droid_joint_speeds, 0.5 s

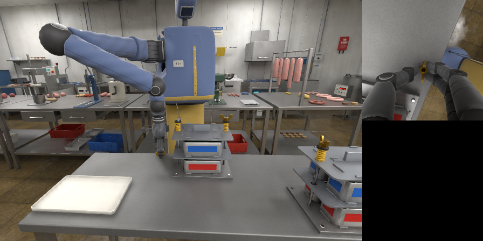R joints 97 36 -126 132 -63 -16 -7, 494 -169 22, -1 -1 -100, -99 -13 1, 11, tips 0 -18 176, 15 16 178, -15 15 178. Torso joints 791. Base. Camera 1355 -81 485, -95 3 -31, 4 100 -2

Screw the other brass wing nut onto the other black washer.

[0.31, -0.01, 0.16, 0.14, -0.14, 0.34, 0.27, 1.00, 0.000, 0.004, 0.000, 0.000, 0.000, 0.000, 0.000, -0.002, 0.000, -0.004, 0.000, 0.000, 0.000]
